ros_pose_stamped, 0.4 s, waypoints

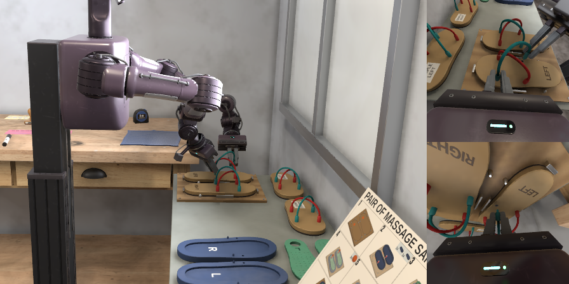R 437 161 67, 48 33 -81, -56 83 1, 11. L 521 240 67, 0 -81 -59, -100 0 0, 11. Base. Camera 278 -1625 657, 8 96 -26, 100 -8 4
right_pose: {position: {x: 0.4366, y: 0.1611, z: 0.0675}, orientation: {x: -0.278, y: 0.910, z: 0.093, w: 0.292}}
right_gripper: {position: 0.0105}
left_pose: {position: {x: 0.5213, y: 0.2396, z: 0.0672}, orientation: {x: 0.630, y: -0.632, z: 0.318, w: 0.320}}
left_gripper: {position: 0.0108}
base: {forward: 0.0000, left: 0.0000, turn_left: 0.000}

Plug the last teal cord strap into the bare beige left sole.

right_pose: {position: {x: 0.4358, y: 0.1615, z: 0.0655}, orientation: {x: -0.279, y: 0.910, z: 0.093, w: 0.292}}
right_gripper: {position: 0.0004}
left_pose: {position: {x: 0.5216, y: 0.2394, z: 0.0658}, orientation: {x: 0.631, y: -0.632, z: 0.318, w: 0.320}}
left_gripper: {position: 0.0000}
base: {forward: 0.0001, left: 0.0000, turn_left: 0.000}
